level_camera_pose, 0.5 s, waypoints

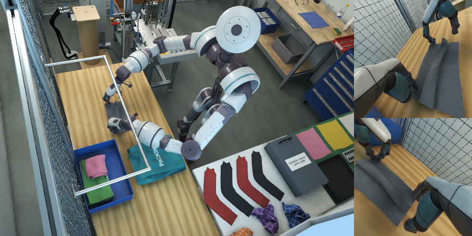R -180 1616 1184, 12 99 7, -82 14 -56, 71, tips 21 13 154, 30 103 154, 5 104 155. L -139 1634 928, 0 100 0, 92 0 -39, 0, tips 21 -49 153, 30 -64 155, 6 -63 154. Base. Camera 1669, 16 82 55, 98 -19 0
R455904546512599507418514444071t500500500i500500500m500500500 L465908482500600500592500461000t500500500i500500500m500500500 B500500500

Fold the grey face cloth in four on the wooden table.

Rt500499500i500500501 L465912482500600500592500461000t505469486i498521490m501510495
